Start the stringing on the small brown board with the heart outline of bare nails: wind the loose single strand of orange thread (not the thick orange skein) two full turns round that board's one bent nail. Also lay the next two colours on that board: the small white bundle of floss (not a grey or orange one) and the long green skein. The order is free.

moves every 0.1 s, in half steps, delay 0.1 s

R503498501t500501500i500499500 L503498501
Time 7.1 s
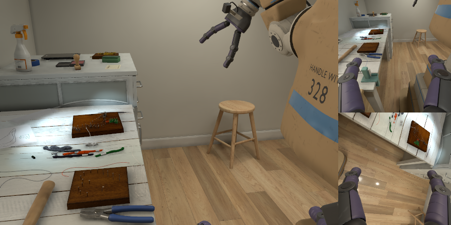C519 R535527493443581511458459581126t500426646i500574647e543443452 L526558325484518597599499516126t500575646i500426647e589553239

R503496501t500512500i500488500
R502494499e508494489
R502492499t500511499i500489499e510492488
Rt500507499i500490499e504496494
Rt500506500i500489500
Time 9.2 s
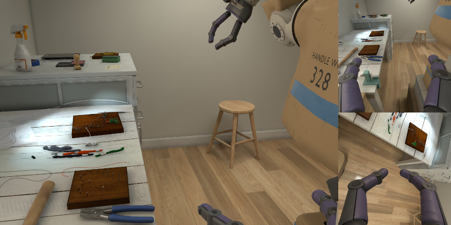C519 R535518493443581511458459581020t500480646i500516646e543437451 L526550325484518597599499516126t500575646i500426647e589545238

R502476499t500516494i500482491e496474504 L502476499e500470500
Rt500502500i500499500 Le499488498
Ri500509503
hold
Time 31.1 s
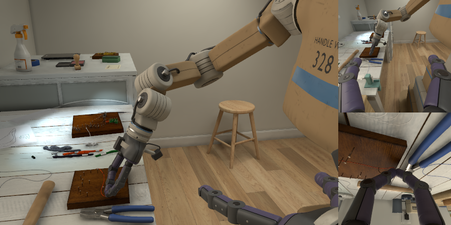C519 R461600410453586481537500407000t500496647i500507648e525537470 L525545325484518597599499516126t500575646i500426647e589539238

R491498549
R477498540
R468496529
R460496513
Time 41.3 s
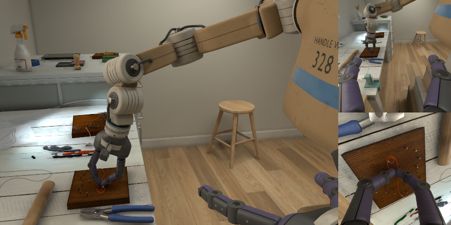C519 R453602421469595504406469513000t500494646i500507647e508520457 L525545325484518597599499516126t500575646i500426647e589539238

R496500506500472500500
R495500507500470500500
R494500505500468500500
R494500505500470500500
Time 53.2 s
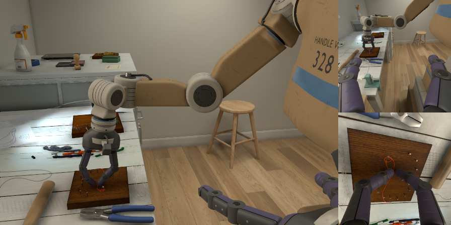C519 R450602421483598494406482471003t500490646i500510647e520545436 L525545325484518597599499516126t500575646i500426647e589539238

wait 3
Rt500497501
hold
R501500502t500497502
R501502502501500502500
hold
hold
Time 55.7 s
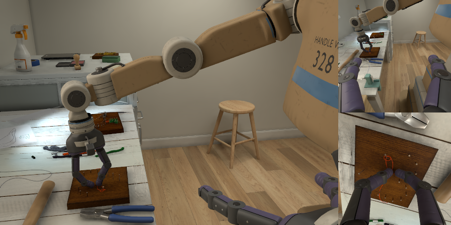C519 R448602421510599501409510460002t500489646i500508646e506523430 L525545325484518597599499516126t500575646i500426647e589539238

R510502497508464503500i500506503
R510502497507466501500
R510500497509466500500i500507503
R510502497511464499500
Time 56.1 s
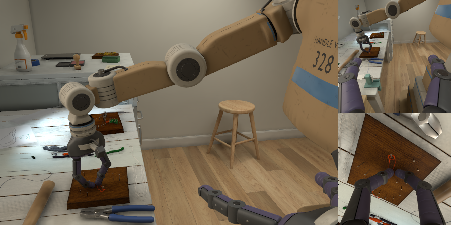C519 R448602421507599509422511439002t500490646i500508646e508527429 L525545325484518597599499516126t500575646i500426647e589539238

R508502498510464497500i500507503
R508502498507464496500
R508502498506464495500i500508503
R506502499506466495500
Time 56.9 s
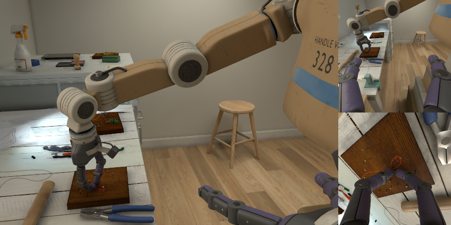C519 R448602419502597523462522410002t500490646i500508646e507525426 L525545325484518597599499516126t500575646i500426647e589539238

R508502498505464497500
R508502498502464499500
R508502498502464499500i500510504
R506502499502464499500i500511504
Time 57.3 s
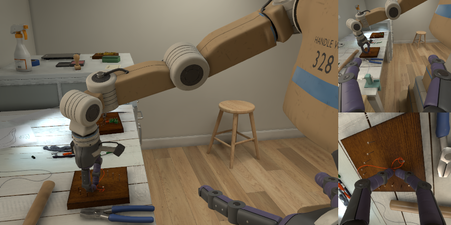C519 R449602419497596527488526404002t500490646i500508646e508528427 L525545325484517597599499516126t500575646i500426647e589539238

R506502499501464497500
R507502496501464497500i500512504
R507502496501464497500
R506502495501464497500
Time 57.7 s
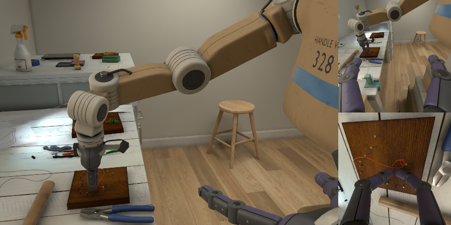C519 R449602418490596527513528405002t500490646i500508646e509530429 L525545325484518597599499516126t500575646i500426647e589539238

R508502494499464498500i500513504
R509502491498464496500
R511502490498464496500
R510502488498464496500i500514504
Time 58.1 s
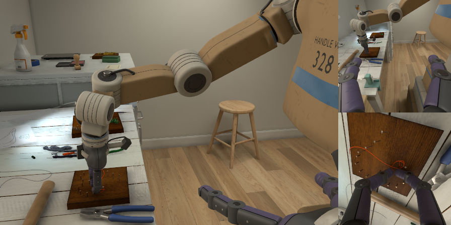C519 R449602416485596524538528412002t500490646i500508646e510532431 L525545325484518597599499516126t500575646i500426647e589539238

R511502490498462496500
R511502490496462497500i500514505
R511502490496464497500i500514505
R511502490496466497500
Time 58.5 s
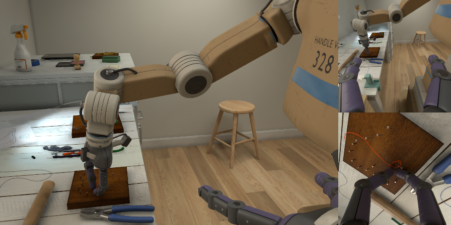C519 R450602414481597518561526425003t500490646i500509646e511533433 L525545325484517597599499516126t500575646i500426647e589539238

R509502496496478497500
Ri500514504
hold
hold
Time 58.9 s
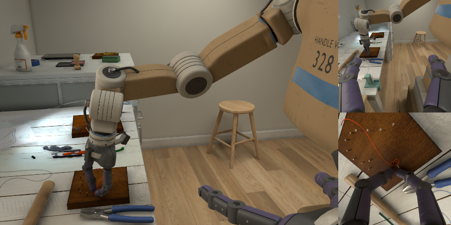C519 R451602412480597513573524436003t500490646i500509646e511534435 L525545325484518597599499516126t500575646i500426647e589539238

R509502496499486498500i500515505
R512502492498472496500
R514502493498466496500
R515502495498464496500
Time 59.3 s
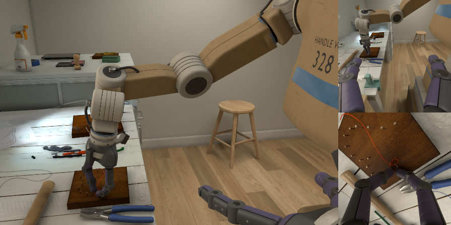C519 R452602411480597511579523443003t500490646i500510646e512534435 L525545325484518597599499516126t500575646i500426647e589539238

R515502495498464496500
R516504497498464496500
R517504498497464499500
R518504500497464499500
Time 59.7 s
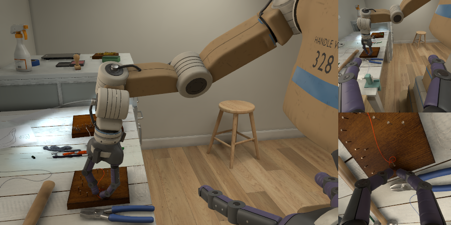C519 R454602409479598505591521465004t500490646i500510647e512535438 L525545325484518597599499516126t500575646i500426647e589539238

R518504500496466497500
R518502500496468497500e497490526
R521500501497480499500i500513504e488472535
R527502505498492496500e485466534
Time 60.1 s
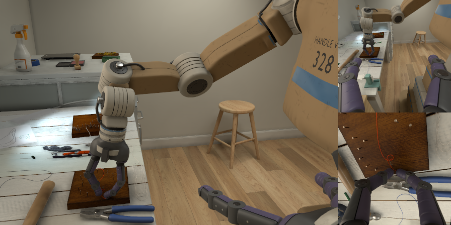C519 R457602409480598498597520488004t500490646i500511647e513535443 L525545325484518597599499516126t500575646i500426647e589539238

R530506507500498496500e490476525
R529506508500500496500e497490517
R527504509i500512503e501494515
R527504509501502497500e501492515
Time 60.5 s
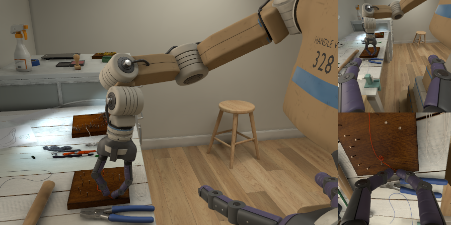C519 R461602409481598497598519491004t500490646i500510647e511530449 L525545325484517597599499516126t500575646i500426647e589539238

R526504507499508498500e500494513
R529504508499512498500e498492514
R529504508499516498500i500511504e499492512
R526502507501518497500e499492507
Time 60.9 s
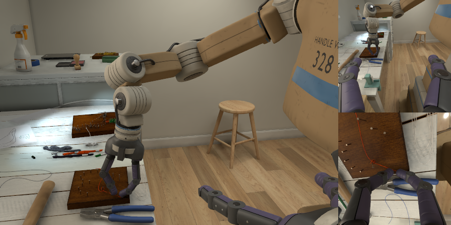C519 R466602410481598497597518486004t500490646i500511646e511528453 L525545325484517597599499516126t500575646i500426647e589539238

R516502505501512497500e496492502
R509504505
R506504504500502500500
hold
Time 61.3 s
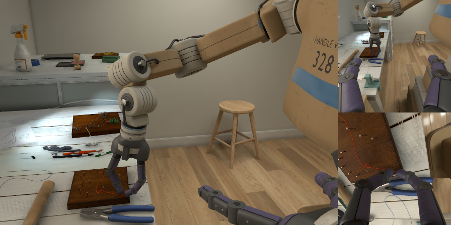C519 R469602411482598499596517478004t500490646i500510646e510527454 L525545325484517597599499516126t500575646i500426647e589539238

hold
R504502503
R504500503
R504498503e496490500
R504496503i500511504e494484501
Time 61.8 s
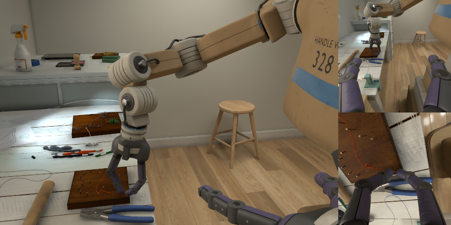C519 R469602411482598499596518478004t500490646i500511647e511527454 L525545325484518597599499516126t500575646i500426647e589539238

R502486504e492482502
R502476504i500508503e489474505
R498466505498506501500i500499500e489466510
R495460507495514503500i500492497e491464513
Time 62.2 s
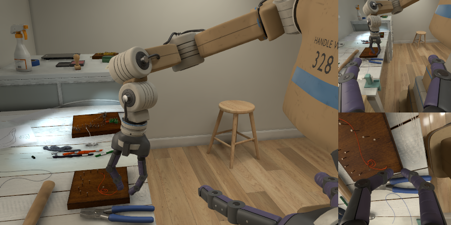C519 R469598411482598499596518477014t500490646i500520650e509523455 L525545325484518597599499516126t500575646i500426647e589539238

R494464510493520504500i500490496e495470516
R492470511492526506500e498474519
R490476512490530507500t500499500e500476518
R493478512489530505500e500474518
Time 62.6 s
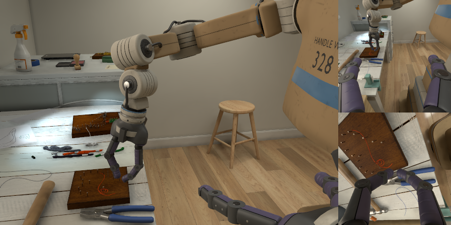C519 R467592413478597497590520461004t500490646i500511647e508516459 L525545325484518597599499516126t500575646i500426647e589539238

R493478512489528505500e501478515
R492478511491526504500e501478515
R495486509495518503500
hold
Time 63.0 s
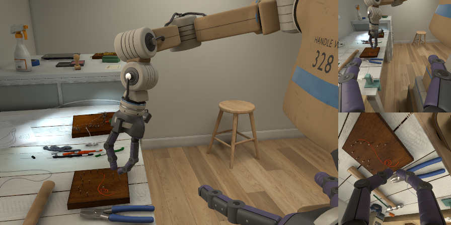C519 R465588415473596496579519442005t500489646i500510647e508511463 L525545325484518597599499516126t500575646i500426647e589539238

hold
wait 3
R500498500
hold
hold
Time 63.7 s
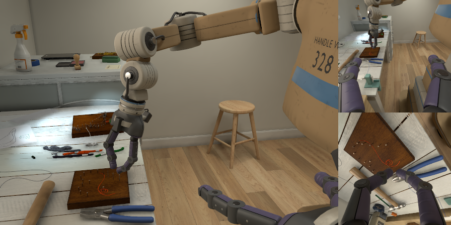C519 R465588416473596496579519441005t500489646i500510647e508510464 L525545325484518597599499516126t500575646i500426647e589539238

hold
Rt500497501i500503501
Rt500483505i500517504
Rt500462507i500531506
Rt500452502i500547502
Rt500457497i500549496
